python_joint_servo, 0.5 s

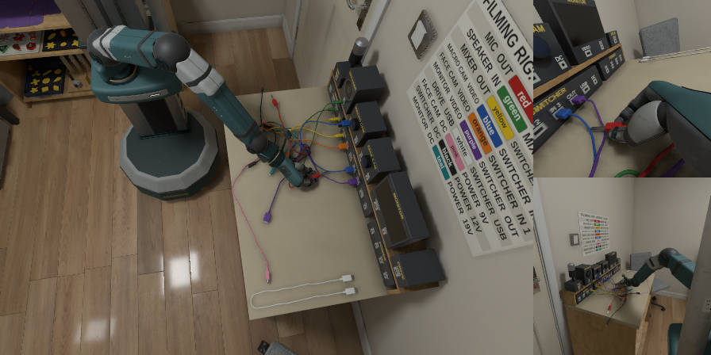R joints -49 58 80 -23 69, 547 613 13, -1 84 -54, 100 1 0, 2, tips 15 34 125, 16 57 126, 6 44 68. Torso joints 506. Base. Camera 911 340 996, -37 10 -92, 19 98 4
arm.servo_j([-0.852, 1.018, 1.403, -0.400, 1.198])
arm.gripper.move(0.002)
arm.move_thumb(0.015, 0.034, 0.125)
arm.move_index(0.016, 0.057, 0.126)
arm.move_middle(0.006, 0.044, 0.068)
torso.move(0.506)
base.move(0.000, 0.000, 0.000)

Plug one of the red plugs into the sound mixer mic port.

arm.servo_j([-0.841, 0.890, 1.484, -0.353, 1.196])
arm.gripper.move(0.000)
arm.move_thumb(0.016, 0.049, 0.121)
arm.move_index(0.018, 0.043, 0.121)
arm.move_middle(0.006, 0.044, 0.064)
